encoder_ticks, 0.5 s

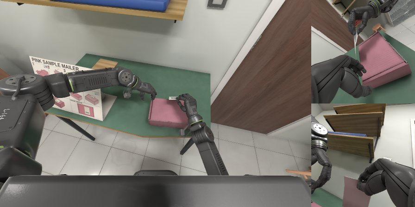R joints -18 10 -9 115 136 -9 -112, 472 -111 956, 78 46 -41, 49 -7 87, 0, tips 13 33 103, 18 42 104, 3 42 105, -10 49 101, -23 49 91. L joints 76 34 -99 88 101 -40 -38, 513 42 902, 1 -1 -100, -15 99 -1, 34, tips 13 -16 104, 18 -63 105, 3 -63 105, -10 -63 102, -23 -65 92. Torso joints 780. Base. Head 0 56. Camera 124 1 1438, 55 0 -83, 0 -100 0
1842,2160,1941,3358,3596,1945,773,0,13,33,103,18,42,104,3,42,105,-10,49,101,-23,49,91,2916,2431,917,3048,3199,1593,1616,34,13,-16,104,18,-63,105,3,-63,105,-10,-63,102,-23,-65,92,780,0,0,2048,2049,2687

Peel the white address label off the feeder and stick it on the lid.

1823,2160,1923,3370,3621,1934,736,0,14,39,101,17,36,102,3,40,104,-10,49,101,-23,49,91,2907,2340,946,2940,3261,1523,1508,34,13,-16,104,18,-63,105,3,-63,105,-10,-63,102,-23,-65,92,780,0,0,2048,2048,2687
